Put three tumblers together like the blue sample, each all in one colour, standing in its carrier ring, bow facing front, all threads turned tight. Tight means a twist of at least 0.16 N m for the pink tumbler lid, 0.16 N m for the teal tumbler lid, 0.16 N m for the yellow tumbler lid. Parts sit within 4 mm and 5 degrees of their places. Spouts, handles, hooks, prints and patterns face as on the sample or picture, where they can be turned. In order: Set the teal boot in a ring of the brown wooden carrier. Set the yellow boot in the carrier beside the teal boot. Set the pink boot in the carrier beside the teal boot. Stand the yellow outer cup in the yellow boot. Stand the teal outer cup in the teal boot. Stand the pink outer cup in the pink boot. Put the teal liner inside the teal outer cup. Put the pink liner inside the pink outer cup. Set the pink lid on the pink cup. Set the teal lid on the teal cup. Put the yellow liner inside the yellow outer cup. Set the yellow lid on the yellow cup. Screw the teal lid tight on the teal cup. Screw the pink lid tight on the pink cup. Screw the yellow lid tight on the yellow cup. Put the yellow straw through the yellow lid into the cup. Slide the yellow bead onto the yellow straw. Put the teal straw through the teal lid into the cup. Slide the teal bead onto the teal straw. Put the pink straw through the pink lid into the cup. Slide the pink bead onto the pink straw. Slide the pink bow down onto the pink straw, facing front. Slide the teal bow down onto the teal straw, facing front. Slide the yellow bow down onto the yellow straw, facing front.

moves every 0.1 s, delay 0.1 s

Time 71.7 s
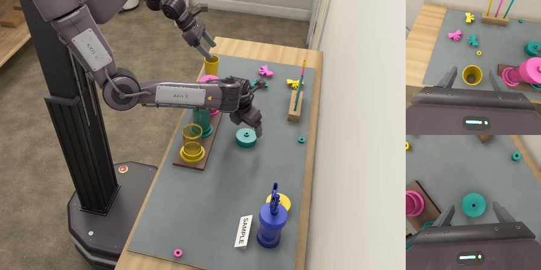C545 R543740496523594525573500432090e453664453 L513719576563577489483500401076e405644623

hold
hold
hold
R500507500
R500514501
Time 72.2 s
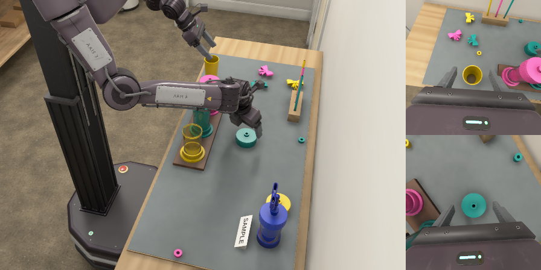C545 R543740497523594525574500432090e453664453 L513719576563577489483500401076e405644623

R500519500
R500520500500500500469
R499517499
R499512499
